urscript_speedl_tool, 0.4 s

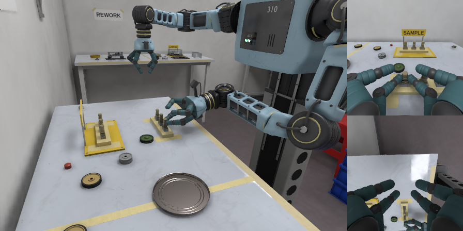R -122 188 935, 0 100 0, 94 0 35, 34, tips 19 -25 110, 19 25 110, -19 20 131, -19 -19 131. L -11 278 639, -90 24 -36, -37 1 93, 34, tips 19 25 110, 19 -25 109, -19 -13 132, -19 12 132. Base. Camera 343, 1 40 92, 100 -4 0

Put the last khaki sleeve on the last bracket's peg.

speedl(in_tool([0.000, 0.000, 0.000, 0.00, 0.00, 0.00]), a=5) # right
rq_move(178) # right
set_thumb([0.000, 0.000, 0.000]) # right
set_index([0.000, 0.000, 0.000]) # right
set_middle([0.000, 0.000, 0.000]) # right
set_ring([0.000, 0.000, 0.000]) # right
speedl(in_tool([0.000, 0.000, 0.000, 0.00, 0.00, 0.00]), a=5) # left
rq_move(178) # left
set_thumb([0.000, 0.000, 0.000]) # left
set_index([0.000, 0.000, 0.000]) # left
set_middle([0.000, -0.019, 0.002]) # left
set_ring([0.000, 0.019, 0.002]) # left
set_base([0.000, 0.000, 0.000])
